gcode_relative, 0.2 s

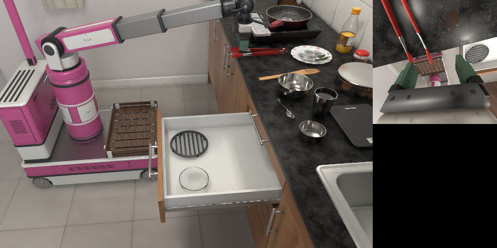R 881 -292 1000, 1 1 -100, -10 -99 -1, 84. Camera 526 -1590 1624, 5 76 -65, 100 -8 -2

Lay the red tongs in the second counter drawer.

G91 G1 X31.6 Y23.5 Z-2.1 A-0.4 B0.2 C0.8 S83.7
